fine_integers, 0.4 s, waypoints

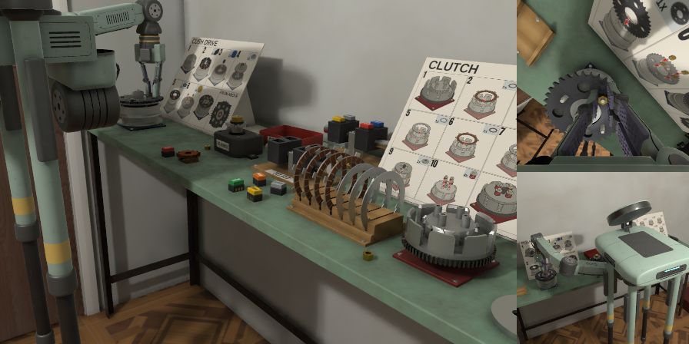R 579 448 107, 0 0 -100, 71 -70 0, 13. Base. Camera -90 -1032 356, 57 76 -31, 81 -59 1
57870,44819,10692,-28979,-12096,60,1302,0,0,0

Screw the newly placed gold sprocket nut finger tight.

58068,44399,10699,-31372,1454,30,0,5,6,1
